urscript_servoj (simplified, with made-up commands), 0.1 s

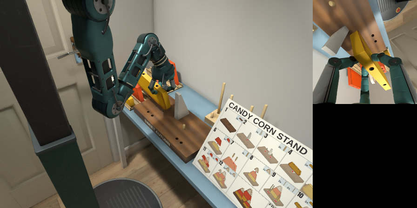R joints -21 -6 136 -28 -109 -113, 344 85 185, 8 27 -96, -57 80 18, 27, tips 0 -20 150, 23 13 152, -16 9 150. Torso joints 747. Base. Camera -94 -629 780, 39 67 -63, 86 -51 -2
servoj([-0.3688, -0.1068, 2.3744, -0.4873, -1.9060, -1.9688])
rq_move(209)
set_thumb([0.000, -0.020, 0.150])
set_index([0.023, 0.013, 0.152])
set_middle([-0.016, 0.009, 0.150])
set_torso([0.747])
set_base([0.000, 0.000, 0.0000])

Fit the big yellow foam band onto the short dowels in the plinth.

servoj([-0.2024, -0.1670, 2.4439, -0.4438, -1.8782, -2.1295])
rq_move(235)
set_thumb([0.000, -0.015, 0.148])
set_index([0.007, 0.004, 0.145])
set_middle([-0.006, 0.004, 0.145])
set_base([0.000, 0.000, -0.0002])
